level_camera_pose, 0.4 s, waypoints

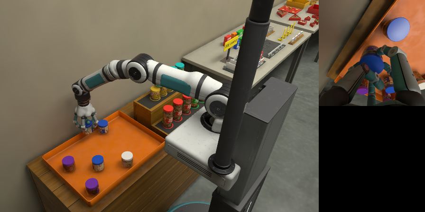R -366 1020 1140, 0 100 0, 56 0 -83, 49, tips 0 28 100, 33 -12 148, 21 27 146, -21 28 146, -34 -11 148. Base. Camera 1141, 2 61 79, 100 -4 0
R409755535500600500556500417049t500500500i500500500m500500500r500500500l500500500 B500500500

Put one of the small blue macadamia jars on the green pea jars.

R425726547500600500535500406034t500500501i483506494m494493497r505494498l517506494
